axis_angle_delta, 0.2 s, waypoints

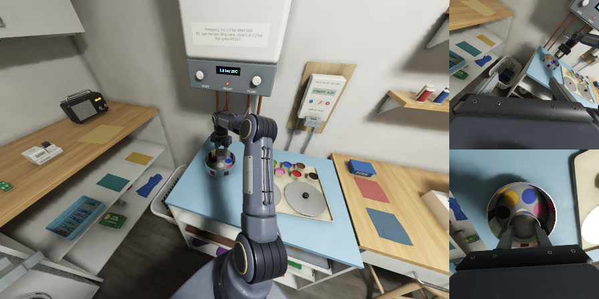R 535 -469 896, 0 0 -100, -94 -34 0, 43. L 396 231 1088, 58 -70 -41, -61 -71 35, 110. Base. Head -41 41. Camera 35 -56 1488, 56 -50 -66, -66 -75 0

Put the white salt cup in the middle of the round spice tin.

right position: 0.4 0.5 0.0; rotation: 0.34 -0.16 0.93 0.2; gripper: 4.8
left position: 0.0 0.0 0.0; rotation: -0.41 -0.89 -0.19 0.1
base: 0.0 0.0 0.1
head: 0.1 0.0
